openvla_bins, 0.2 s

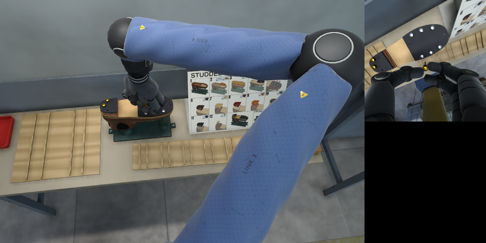R -132 -52 958, -2 46 89, 93 35 -15, 3, tips 0 -14 159, 15 13 161, -15 8 159. Base. Camera 1898, 2 -46 -89

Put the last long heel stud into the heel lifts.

91 122 123 128 124 119 0 128 128 128 128 128 128 128 128 128 128 128 128
